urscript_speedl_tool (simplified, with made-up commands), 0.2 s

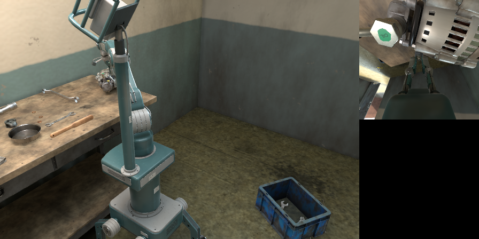R -433 713 1875, 19 98 4, -50 6 86, 10. Base. Camera 1748, 1 49 87, 100 -1 0

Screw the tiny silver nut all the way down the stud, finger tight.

speedl(in_tool([0.003, -0.009, -0.001, 0.00, 0.00, 2.23]), a=5)
rq_move(254)
set_base([0.000, 0.000, 0.00])
